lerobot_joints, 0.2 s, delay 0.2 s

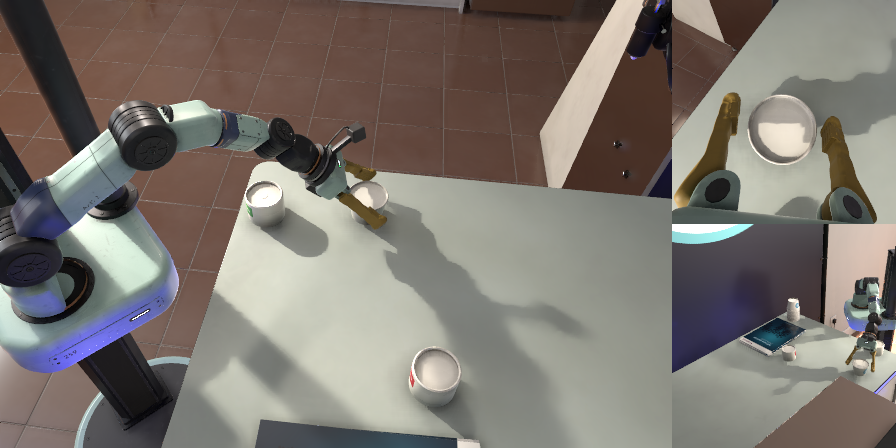R joints -84 54 70 -59 22 -105, 181 517 43, 38 63 -68, 86 -51 0, 100. Torso joints 672. Camera 668 62 756, -51 39 -77, 61 79 0
{"j1.pos": -84.5, "j2.pos": 54.2, "j3.pos": 70.2, "j4.pos": -58.8, "j5.pos": 21.5, "j6.pos": -105.0, "grip.pos": 100, "t1.pos": 671.7}

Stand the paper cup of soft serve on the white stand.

{"j1.pos": -84.5, "j2.pos": 54.3, "j3.pos": 70.0, "j4.pos": -58.7, "j5.pos": 21.7, "j6.pos": -105.2, "grip.pos": 67, "t1.pos": 671.7}
